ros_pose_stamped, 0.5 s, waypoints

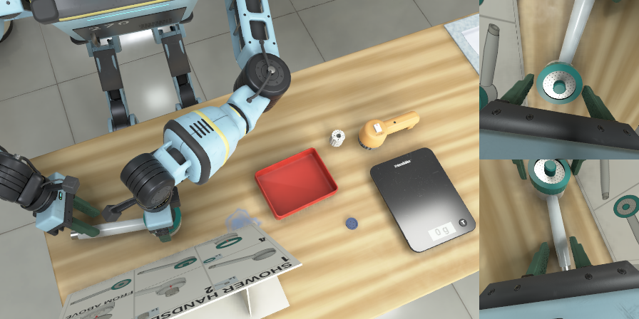R 545 -182 48, 30 48 -82, 95 -10 29, 39. L 573 -38 54, 1 0 -100, -100 5 -1, 90. Base. Camera 874 6 997, -37 15 -92, 28 96 4
right_pose: {position: {x: 0.5453, y: -0.1819, z: 0.0481}, orientation: {x: -0.682, y: -0.667, z: -0.291, w: 0.070}}
right_gripper: {position: 0.0390}
left_pose: {position: {x: 0.5729, y: -0.0383, z: 0.0537}, orientation: {x: -0.689, y: 0.725, z: -0.003, w: 0.001}}
left_gripper: {position: 0.0900}
base: {forward: 0.0000, left: 0.0000, turn_left: 0.000}

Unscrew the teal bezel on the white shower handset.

right_pose: {position: {x: 0.5529, y: -0.1818, z: 0.0237}, orientation: {x: -0.682, y: -0.667, z: -0.292, w: 0.070}}
left_pose: {position: {x: 0.5725, y: -0.0383, z: 0.0463}, orientation: {x: -0.688, y: 0.725, z: -0.004, w: 0.001}}
